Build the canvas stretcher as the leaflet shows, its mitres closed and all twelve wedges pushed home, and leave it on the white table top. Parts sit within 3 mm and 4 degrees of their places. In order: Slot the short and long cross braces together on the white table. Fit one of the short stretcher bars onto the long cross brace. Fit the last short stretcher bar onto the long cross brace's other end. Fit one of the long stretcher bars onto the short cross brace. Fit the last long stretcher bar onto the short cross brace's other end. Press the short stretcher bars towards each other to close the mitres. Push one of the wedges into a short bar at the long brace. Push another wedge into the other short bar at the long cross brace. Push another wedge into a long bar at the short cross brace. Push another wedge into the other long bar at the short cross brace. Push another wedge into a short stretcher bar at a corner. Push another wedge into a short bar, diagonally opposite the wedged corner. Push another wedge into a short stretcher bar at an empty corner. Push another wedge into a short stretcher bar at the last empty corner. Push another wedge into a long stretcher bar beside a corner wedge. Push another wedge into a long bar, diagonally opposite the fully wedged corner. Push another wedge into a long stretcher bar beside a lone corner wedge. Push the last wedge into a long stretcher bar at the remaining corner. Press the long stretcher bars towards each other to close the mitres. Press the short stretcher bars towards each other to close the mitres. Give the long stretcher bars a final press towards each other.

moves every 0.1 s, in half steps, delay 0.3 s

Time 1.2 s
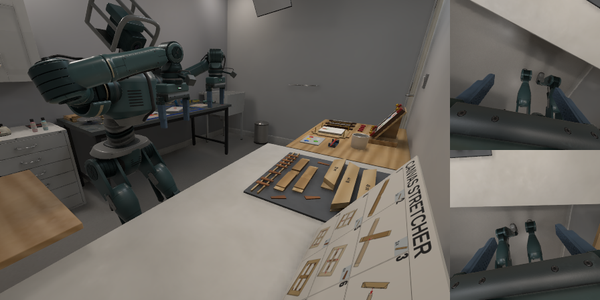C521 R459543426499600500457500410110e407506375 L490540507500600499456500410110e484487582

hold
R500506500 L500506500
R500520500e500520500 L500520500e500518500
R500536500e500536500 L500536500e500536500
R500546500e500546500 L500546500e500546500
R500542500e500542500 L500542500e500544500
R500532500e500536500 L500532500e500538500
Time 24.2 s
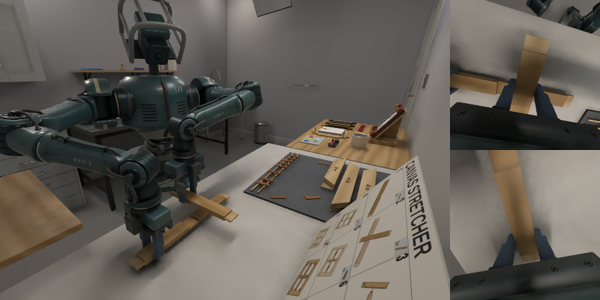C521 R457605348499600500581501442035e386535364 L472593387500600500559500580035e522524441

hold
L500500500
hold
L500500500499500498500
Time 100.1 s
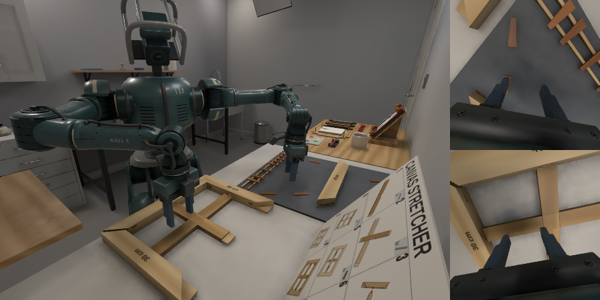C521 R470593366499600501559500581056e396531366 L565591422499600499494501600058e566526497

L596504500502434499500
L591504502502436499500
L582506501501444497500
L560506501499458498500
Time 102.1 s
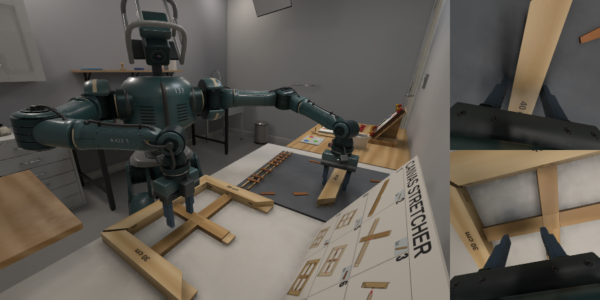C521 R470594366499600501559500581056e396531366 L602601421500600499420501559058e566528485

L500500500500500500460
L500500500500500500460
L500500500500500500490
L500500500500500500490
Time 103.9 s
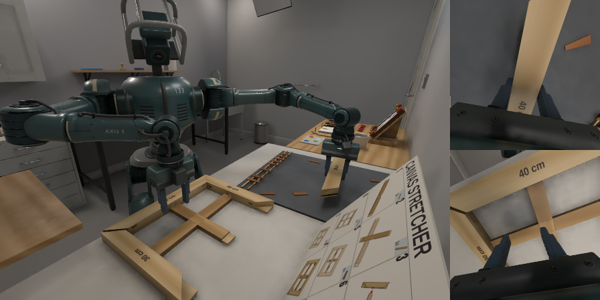C521 R466589373500600500572500569056e391528366 L597588418501600499412501548044e566525486

L433498453500442500500e495486470
L447502462500456500500
L465502475500472500500
L482500487500486500500
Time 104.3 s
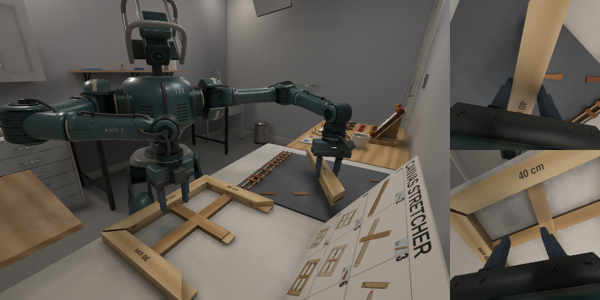C521 R465589373499600501572500569056e391528366 L583586408501600499400501508044e565522481

hold
hold
L501498502501500502500
hold
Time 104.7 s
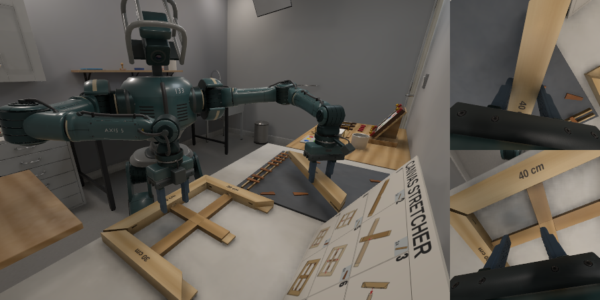C521 R465589373499600501572500569056e391528366 L578586404501600499400501495044e565522478

hold
L500500500
B501496505
B504490514
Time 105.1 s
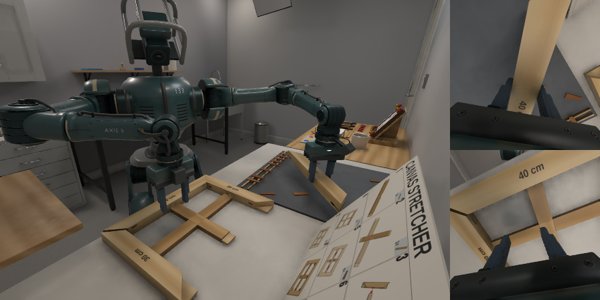C521 R465589373499600501572500569056e391528366 L578586404500600499400500495044e565522478

B507483524
B509477532
B511472539
B512468545
B514466549
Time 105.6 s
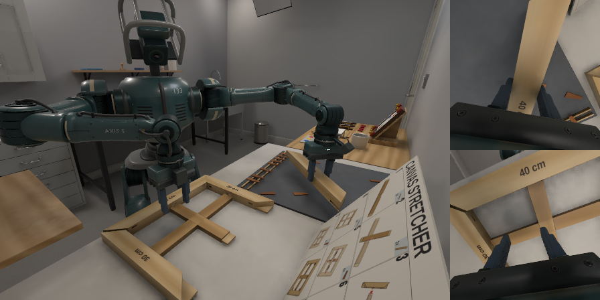C521 R467589371499600501569500573056e393528359 L578586408500600499401500490044e560522482

B514465550
B514466549
B513468546
B512471541
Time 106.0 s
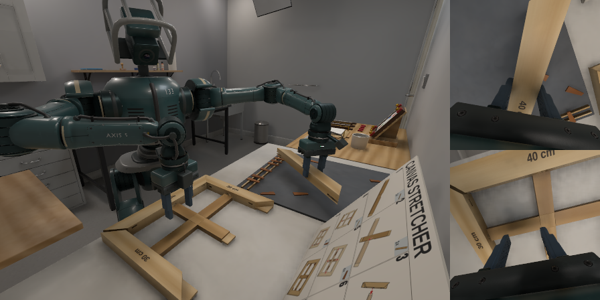C521 R471589366499600501559500581056e400528344 L576586417500600499403500477044e548522488

B510476535
B507481527
B504488517
hold
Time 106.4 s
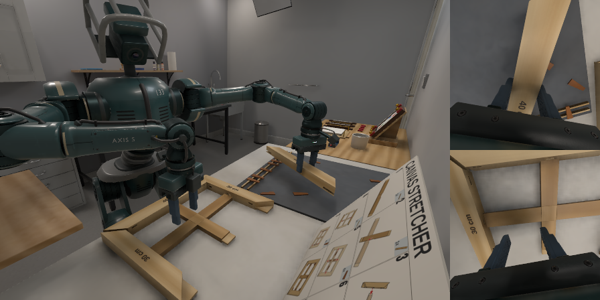C521 R476589361499600501547500588056e407528331 L573586427500600499407500464044e537522493

hold
hold
R490492508500508500500 L495496487500490500500 B500499501
R480486514500514500500 L490494469500478500500
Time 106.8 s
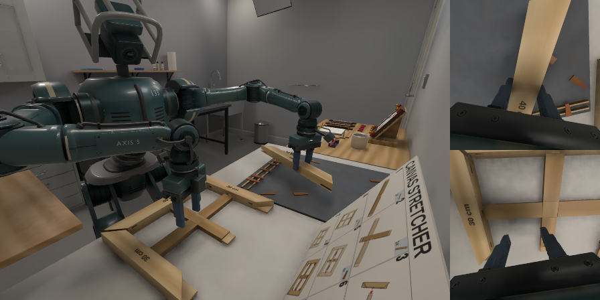C521 R477589360499600501544500590056e409528328 L572586429500600499408500461044e534522494

R472478521500520500500 L482490447500462500500
R471478524500524500500 L475490430502450499500
R479482519500518500500 L469490418500440500500
R488490509500510500500 L462492412500436500500e501490431
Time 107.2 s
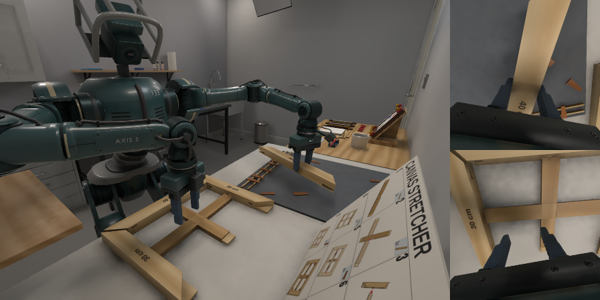C521 R474587362499600500550500587056e408527327 L571585425500600499413500451044e534522490

L459496411500434500500e497486426
R498500501 L456498414500434500500
L453498415500434500500
L449498417500434500500
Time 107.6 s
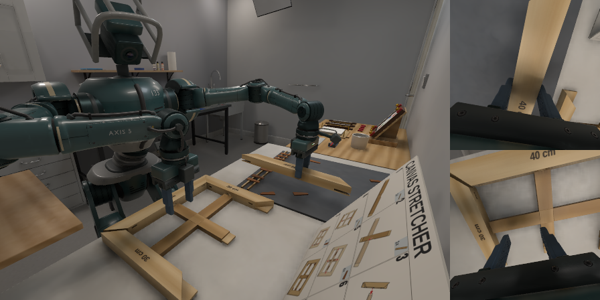C521 R470584365500600500559500581056e406525327 L563584405500600499447500415044e535520475

L445498418500434500500
L443498419500434500500e480494431
L440498420498434501500e476490432
L437498424497434499500e474490433
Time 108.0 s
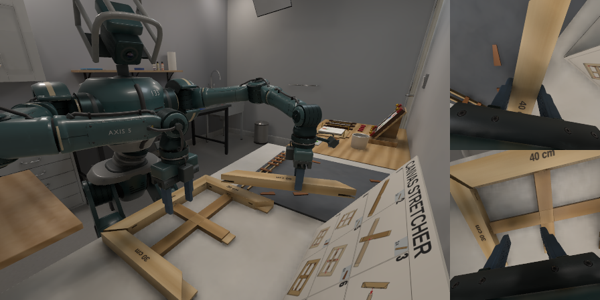C521 R470584365499600500559500581056e406525327 L554584390501600500486500401044e533519460

L432502428500432500500e471496434
L428504429500434500500e468500437
L429516431498436501500e466506438
L431526438498440501500
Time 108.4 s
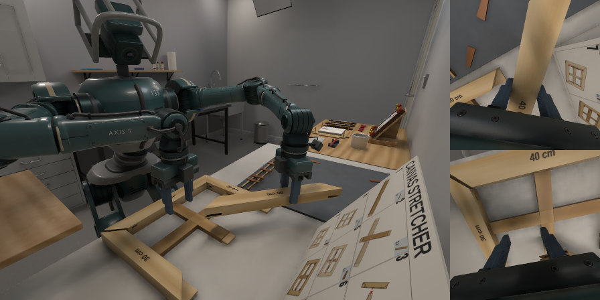C521 R470584365499600500559500581056e406525327 L541584374501600499533499406044e527517446

L445538452500452500500
L462546467500466500500
L481554484
L494554496498494501500
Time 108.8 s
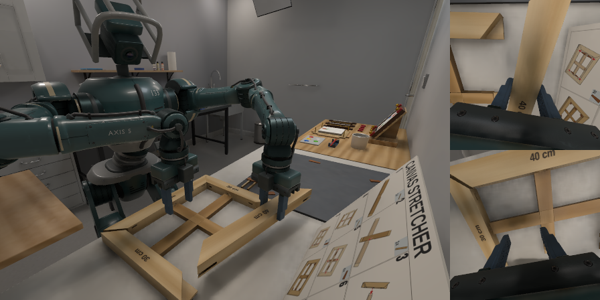C521 R470584365499600500559500581056e406525327 L527588360501600500571499430044e520520433

L498542501
L500526500
L500512500
hold
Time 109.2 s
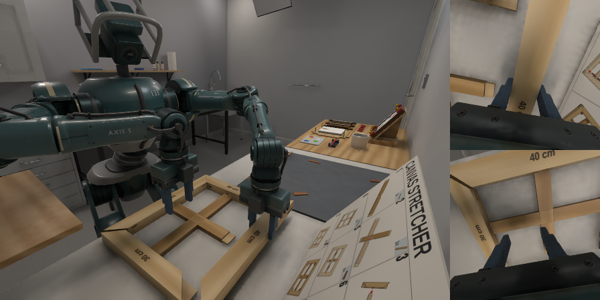C521 R470584365499600500559500581056e406525327 L523600357501600500579499438044e519526430

hold
hold
hold
hold
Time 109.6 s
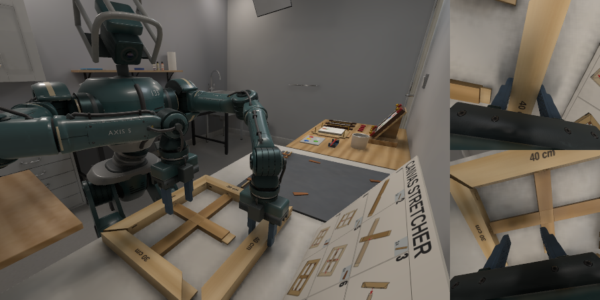C521 R470584365499600500559500581056e406525327 L523602357501600500579499438044e519527430

R500526500 L499500503498502501500
R500552500 L500502504
R501572502 L500506506498504501500
R501576502500502500500e505532502 L498506507
R500566500 L497506508501504502500
R502550499 L495506508501504502500
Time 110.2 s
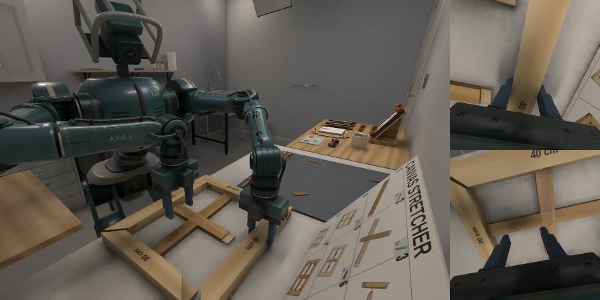C521 R470591365499600500559500581056e407530327 L523603358501600499578499437044e520527431

R500530500 L491506510
R500514500 L487506511e505492507
R500508500 L488506507
L490504502
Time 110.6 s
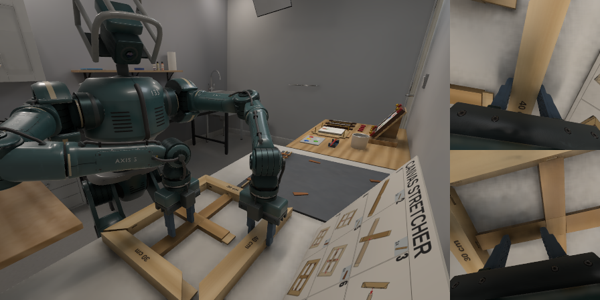C521 R470603366499600500560500580056e408535327 L522603359500600499576499435044e520527432

L490504497
L492504495
L492504495
L492504495
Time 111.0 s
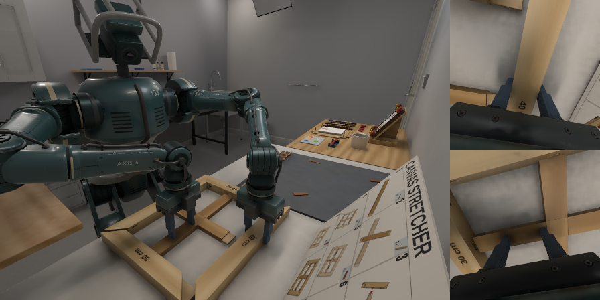C521 R470603366499600499560501580057e408535327 L520603360500600499576499435044e521526432

L490504502
L486504508500502500500
L484504508500506500500
L483504506500510500500
